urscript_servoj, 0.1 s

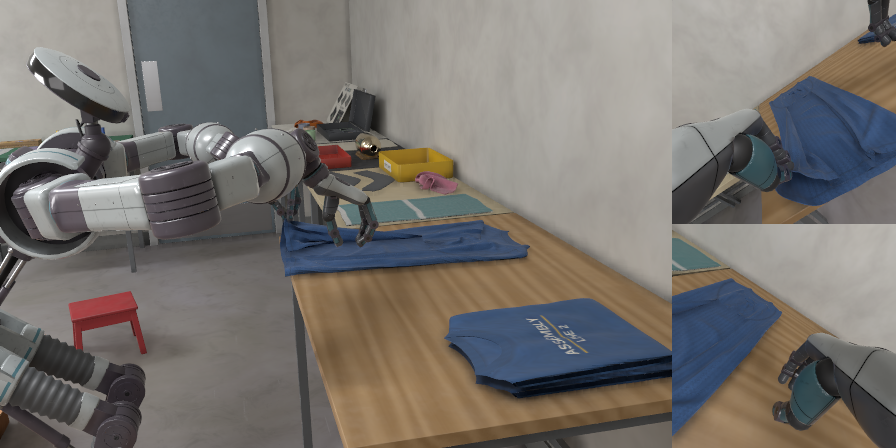R joints 142 55 -100 117 65 -74 71, 756 -201 131, 0 1 -100, 100 -8 0, 30, tips 21 32 153, 30 83 155, 6 83 154. L joints 125 63 -85 137 -133 77 -106, 656 175 100, 17 -2 -98, -98 7 -18, 0, tips 21 -51 153, 31 -61 154, 8 -60 154. Torso joints 272. Base. Camera 446 -1665 608, 18 94 -28, 98 -20 -5
servoj([2.4835, 0.9621, -1.7415, 2.0419, 1.1300, -1.2954, 1.2433]) # right
rq_move(190) # right
set_thumb([0.021, 0.032, 0.153]) # right
set_index([0.030, 0.083, 0.155]) # right
set_middle([0.006, 0.083, 0.154]) # right
servoj([2.1771, 1.1031, -1.4834, 2.3927, -2.3178, 1.3461, -1.8447]) # left
rq_move(255) # left
set_thumb([0.021, -0.051, 0.153]) # left
set_index([0.031, -0.061, 0.154]) # left
set_middle([0.008, -0.060, 0.154]) # left
set_torso([0.272])
set_base([0.000, 0.000, 0.0000])

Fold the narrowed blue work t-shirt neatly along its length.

rq_move(189) # right
set_index([0.030, 0.084, 0.154]) # right
servoj([2.1725, 1.1501, -1.4748, 2.3842, -2.2950, 1.3124, -1.8886]) # left
rq_move(254) # left
set_thumb([0.026, -0.086, 0.136]) # left
set_index([0.028, -0.037, 0.142]) # left
set_middle([0.007, -0.049, 0.148]) # left
